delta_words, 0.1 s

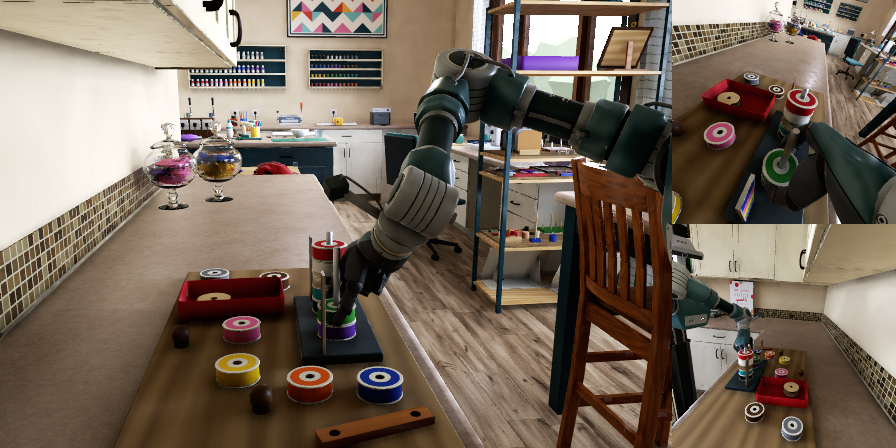R 3 300 787, -41 91 -3, -8 0 100, 49, tips 15 14 124, 24 78 125, 6 79 125, -10 43 56, -22 41 51. Base. Camera 366, 0 22 98, 100 0 0

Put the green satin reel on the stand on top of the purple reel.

R up 1 tipaway 0 close 1t499499500i500501501m500501501r500499500l501499501
